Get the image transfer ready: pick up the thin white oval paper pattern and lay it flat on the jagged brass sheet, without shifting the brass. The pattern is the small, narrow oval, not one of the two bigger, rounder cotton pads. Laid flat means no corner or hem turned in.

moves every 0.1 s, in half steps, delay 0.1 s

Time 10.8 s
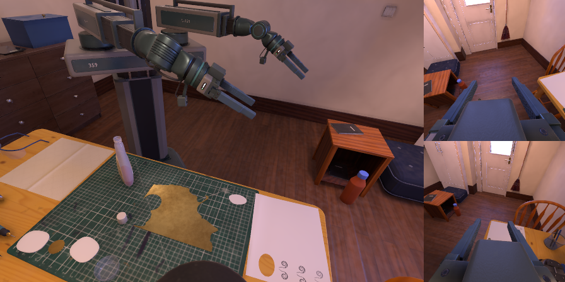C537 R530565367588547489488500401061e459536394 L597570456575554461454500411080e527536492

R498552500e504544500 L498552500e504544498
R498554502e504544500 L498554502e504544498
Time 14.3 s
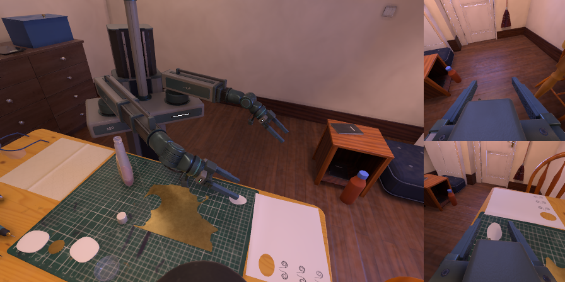C537 R530640367588547489488500401061e460611394 L597645456575554461454500411080e527611492

R502504500500502504500
R502506498500502504500
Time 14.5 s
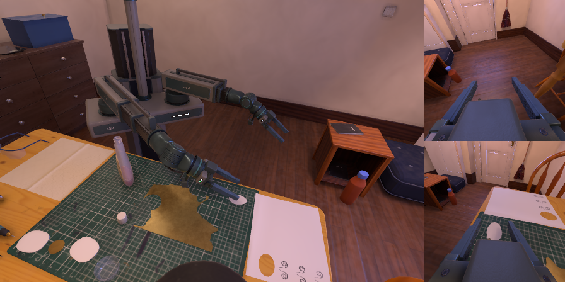C537 R530641367587548489488500401061e460611393 L597645456575554461454500411080e527611492

R502508498501500506500
R502508500
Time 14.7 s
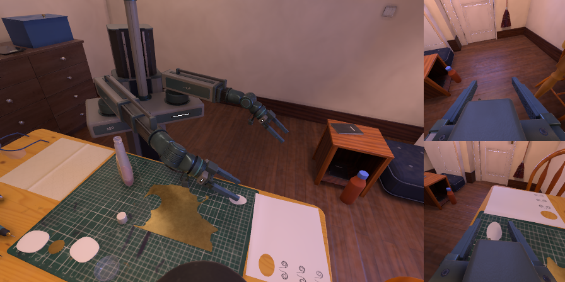C537 R530642366586549488487500401061e461611393 L597645456575554461454500411080e527611492

R502506500500500504500
R502506500501500506500
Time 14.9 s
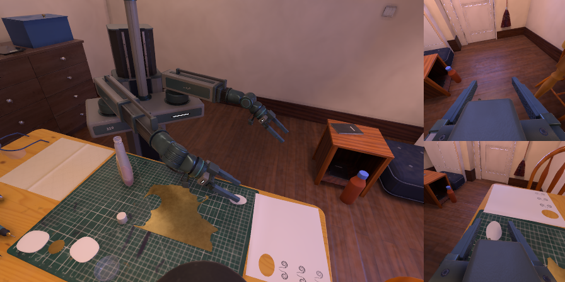C537 R531643366585551489487500401061e462611393 L597645456575554461454500411080e527611492

R500506500
R500506500501500506500
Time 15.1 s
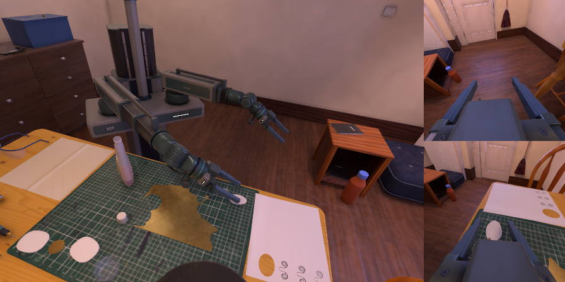C537 R531644366584552489487500401061e463611393 L597645456575554461454500411080e527611492

R500508500501500506500
R500506500501500506500
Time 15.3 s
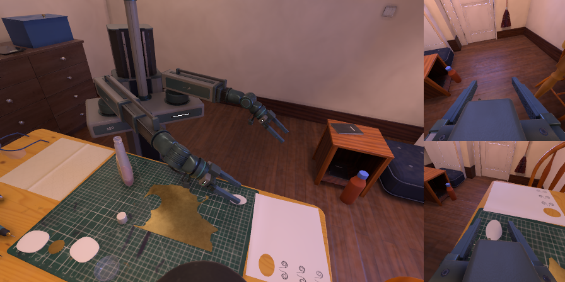C537 R531645366583554489487500401061e464611392 L597645456575554461454500411080e527611492

R500506500
R500506500501500506500
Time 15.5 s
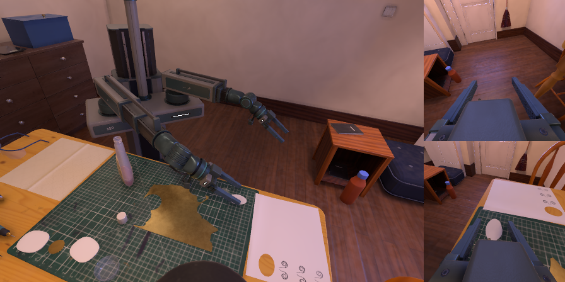C537 R532646366582556489487500401061e464611392 L597645456575554461454500411080e527611492

R500508500501500506500
R500506500501500506500
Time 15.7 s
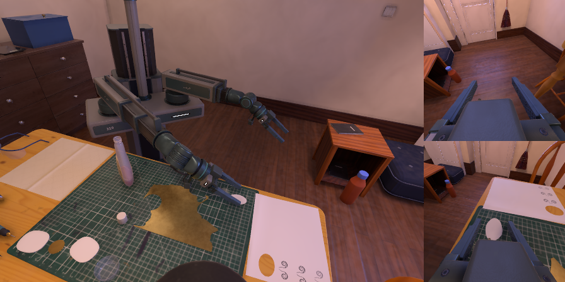C537 R532647366581557490487500401061e465611392 L597645456575554461454500411080e527611492

R500506500500500504500
R498506500501500506500
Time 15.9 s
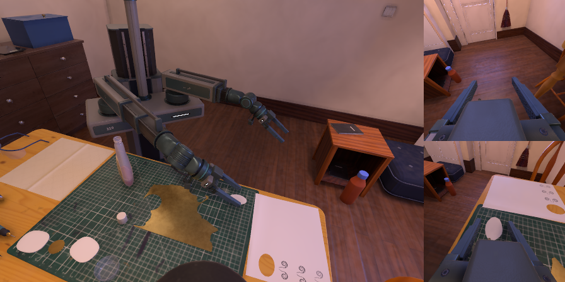C537 R532648365580559490487500401061e466611391 L597645456575554461454500411080e527611492

R498506502501500506500
R500506502501500506500
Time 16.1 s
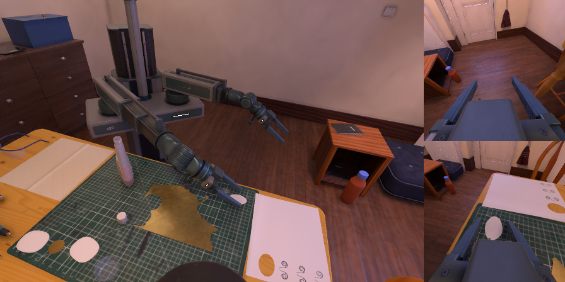C537 R532649365579561490487500401061e467611391 L597645456575554461454500411080e527611492

R500506500501500506500
R498506500501500506500
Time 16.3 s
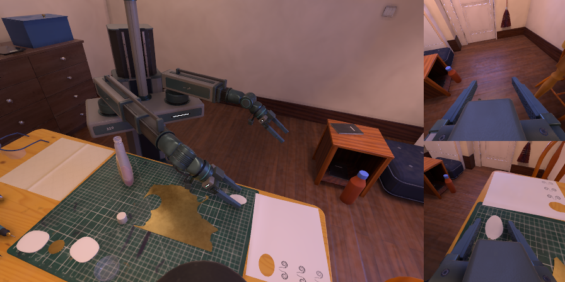C537 R532650366578562490487500401061e468611391 L597645456575554461454500411080e527611492

R498496502500500500500
hold
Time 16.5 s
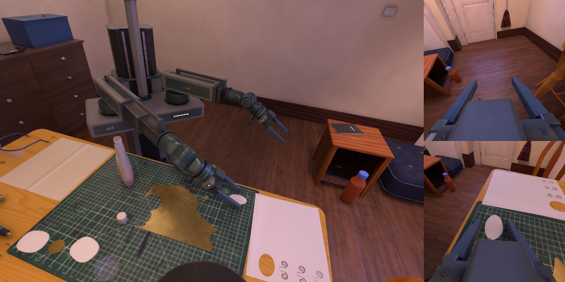C537 R532650365577563490487500401061e468611391 L597645456575554461454500411080e527611492

hold
hold
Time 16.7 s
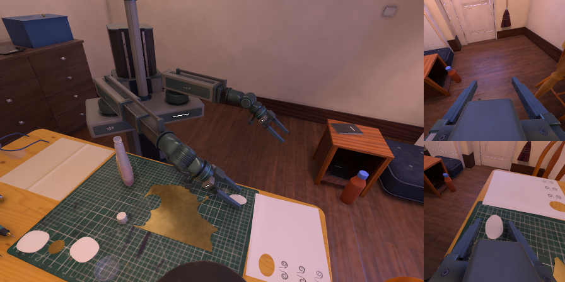C537 R532650366577563490487500401061e468611391 L597645456575554461454500411080e527611492

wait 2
R498500500500500502500
R498504500500500504486
hold
